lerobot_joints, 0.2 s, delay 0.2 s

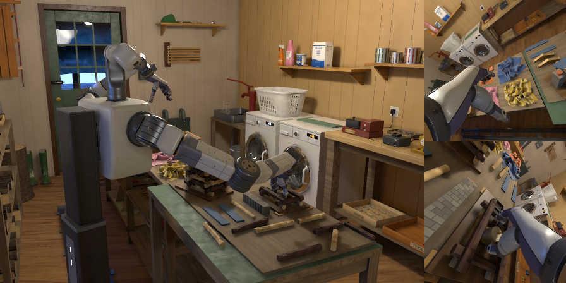R joints 54 36 -46 57 88 -67 -75, 677 -281 62, 20 -4 -98, 26 96 1, 50, tips 15 15 124, 24 79 125, 6 80 126, -10 41 61, -22 39 55. L joints 107 76 -68 110 -94 93 -147, 480 380 436, 0 0 -100, -100 0 0, 96, tips 15 12 123, 21 -106 124, 4 -106 125, -13 -107 122, -28 -104 102. Torso joints 754. Base. Camera -593 -1330 685, 62 75 -23, 77 -64 0
{"right_j1.pos": 54.4, "right_j2.pos": 36.4, "right_j3.pos": -45.9, "right_j4.pos": 57.4, "right_j5.pos": 87.6, "right_j6.pos": -67.1, "right_j7.pos": -75.4, "right_grip.pos": 52, "right_thumb_x.pos": 15.1, "right_thumb_y.pos": 14.5, "right_thumb_z.pos": 124.2, "right_index_x.pos": 24.2, "right_index_y.pos": 78.9, "right_index_z.pos": 125.1, "right_middle_x.pos": 5.9, "right_middle_y.pos": 79.7, "right_middle_z.pos": 125.5, "right_ring_x.pos": -10.0, "right_ring_y.pos": 41.0, "right_ring_z.pos": 60.7, "right_little_x.pos": -21.7, "right_little_y.pos": 39.4, "right_little_z.pos": 55.3, "left_j1.pos": 106.5, "left_j2.pos": 76.3, "left_j3.pos": -68.3, "left_j4.pos": 110.1, "left_j5.pos": -93.8, "left_j6.pos": 93.3, "left_j7.pos": -147.2, "left_grip.pos": 100, "left_thumb_x.pos": 15.1, "left_thumb_y.pos": 12.0, "left_thumb_z.pos": 123.1, "left_index_x.pos": 21.1, "left_index_y.pos": -105.6, "left_index_z.pos": 124.2, "left_middle_x.pos": 4.0, "left_middle_y.pos": -106.2, "left_middle_z.pos": 125.3, "left_ring_x.pos": -12.6, "left_ring_y.pos": -106.9, "left_ring_z.pos": 121.5, "left_little_x.pos": -28.2, "left_little_y.pos": -104.4, "left_little_z.pos": 102.2, "t1.pos": 753.7, "forward.pos": 0.0, "left.pos": 0.0, "turn_left.pos": 0.0}

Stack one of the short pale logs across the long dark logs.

{"right_j1.pos": 54.6, "right_j2.pos": 36.6, "right_j3.pos": -45.9, "right_j4.pos": 57.7, "right_j5.pos": 87.6, "right_j6.pos": -67.3, "right_j7.pos": -75.1, "right_grip.pos": 52, "right_thumb_x.pos": 15.2, "right_thumb_y.pos": 14.6, "right_thumb_z.pos": 124.2, "right_index_x.pos": 24.2, "right_index_y.pos": 79.0, "right_index_z.pos": 125.1, "right_middle_x.pos": 5.8, "right_middle_y.pos": 80.0, "right_middle_z.pos": 125.5, "right_ring_x.pos": -10.0, "right_ring_y.pos": 41.5, "right_ring_z.pos": 64.5, "right_little_x.pos": -21.3, "right_little_y.pos": 39.0, "right_little_z.pos": 58.5, "left_j1.pos": 106.5, "left_j2.pos": 76.4, "left_j3.pos": -68.3, "left_j4.pos": 110.1, "left_j5.pos": -93.8, "left_j6.pos": 93.2, "left_j7.pos": -147.2, "left_grip.pos": 100, "left_thumb_x.pos": 15.0, "left_thumb_y.pos": 12.0, "left_thumb_z.pos": 123.1, "left_index_x.pos": 21.1, "left_index_y.pos": -105.6, "left_index_z.pos": 124.2, "left_middle_x.pos": 4.0, "left_middle_y.pos": -106.2, "left_middle_z.pos": 125.3, "left_ring_x.pos": -12.6, "left_ring_y.pos": -106.9, "left_ring_z.pos": 121.5, "left_little_x.pos": -28.2, "left_little_y.pos": -104.4, "left_little_z.pos": 102.2, "t1.pos": 753.7, "forward.pos": 0.1, "left.pos": 0.1, "turn_left.pos": 0.0}
